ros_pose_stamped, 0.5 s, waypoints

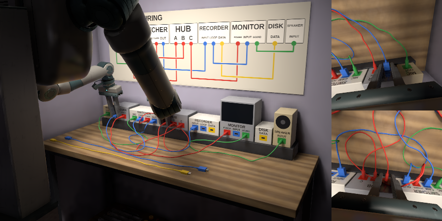R 712 -46 85, 27 0 -96, 10 99 2, 30. L 747 269 86, 22 -2 -98, 11 99 0, 29. Base. Camera -599 -724 515, 86 44 -24, 45 -89 -3
right_pose: {position: {x: 0.7124, y: -0.0455, z: 0.0851}, orientation: {x: 0.052, y: 0.990, z: 0.005, w: 0.134}}
right_gripper: {position: 0.0295}
left_pose: {position: {x: 0.7468, y: 0.2687, z: 0.0857}, orientation: {x: 0.053, y: 0.992, z: -0.004, w: 0.111}}
left_gripper: {position: 0.0288}
base: {forward: 0.0000, left: 0.0000, turn_left: 0.000}

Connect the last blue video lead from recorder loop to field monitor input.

right_pose: {position: {x: 0.6698, y: -0.0837, z: 0.1090}, orientation: {x: 0.147, y: 0.979, z: 0.010, w: 0.137}}
left_pose: {position: {x: 0.7100, y: 0.2880, z: 0.1105}, orientation: {x: -0.043, y: 0.992, z: -0.014, w: 0.117}}
base: {forward: 0.0001, left: 0.0000, turn_left: 0.000}
